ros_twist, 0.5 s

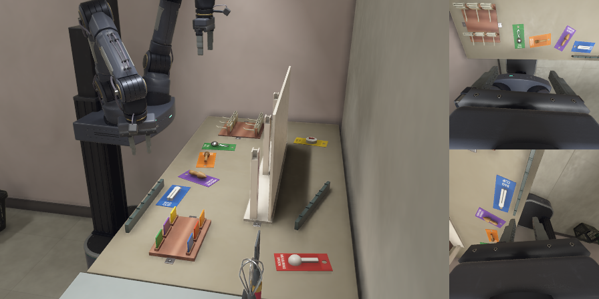R 321 -498 195, -8 25 -96, -89 -45 -4, 36. L 377 -13 432, 0 0 -100, 0 -100 0, 110. Base. Camera 913 -1577 717, -26 88 -40, 96 28 0

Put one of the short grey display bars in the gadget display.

right_twist: {linear: {x: 0.021, y: -0.047, z: -0.178}, angular: {x: 0.12, y: 0.12, z: -0.64}}
right_gripper: {position: 0.036}
left_twist: {linear: {x: 0.000, y: -0.001, z: 0.000}, angular: {x: 0.00, y: 0.00, z: 0.00}}
left_gripper: {position: 0.110}
cmd_vel: {linear: {x: 0.000, y: 0.000}, angular: {z: 0.000}}
